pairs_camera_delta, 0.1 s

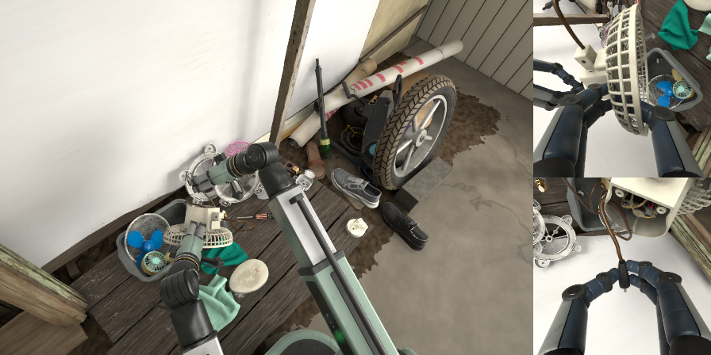R -190 13 941, -74 27 62, -51 38 -77, 6, tips 0 -10 144, 12 12 146, -12 15 147. L -191 150 886, -9 -28 96, -34 91 23, 0, tips 0 -1 141, 12 -17 147, -12 -12 144. Camera 1340, 8 -56 -82

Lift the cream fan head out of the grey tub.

R: position x=+8 y=-5 z=+12 rotation rx=-7.8 ry=-1.6 rz=+6.5 grip=-6 thumb thumb_x=+0 thumb_y=+33 thumb_z=-21 index index_x=+0 index_y=-27 index_z=-15 middle middle_x=+0 middle_y=-30 middle_z=-15 | L: position x=+2 y=+0 z=+0 rotation rx=-0.4 ry=+0.4 rz=+0.5 thumb thumb_x=+0 thumb_y=-24 thumb_z=-19 index index_x=+0 index_y=+31 index_z=-16 middle middle_x=+0 middle_y=+18 middle_z=-8
